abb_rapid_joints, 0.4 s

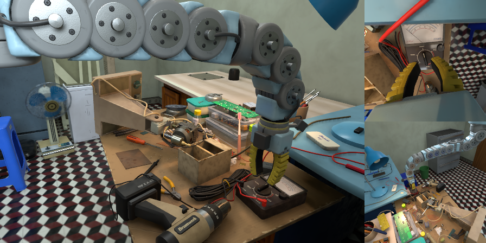R joints 23 30 -13 -2 0 -27 -11, 813 -62 80, 0 0 -100, 22 -98 0, 28. Torso joints 99. Base. Camera 407 -457 429, 38 85 -36, 92 -40 2
MoveAbsJ [23.3,29.8,-12.5,-1.8,-0.2,-27.5,-10.8], vmax, fine, tool0;
g_MoveTo 27.6;
Set_torso [99.4];
Set_base [0.0,0.0,0.0];

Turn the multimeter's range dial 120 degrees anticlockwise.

MoveAbsJ [27.7,33.6,-15.7,-3.4,5.7,-28.5,-9.6], vmax, fine, tool0;
g_MoveTo 42.8;
Set_base [0.0,0.2,0.0];
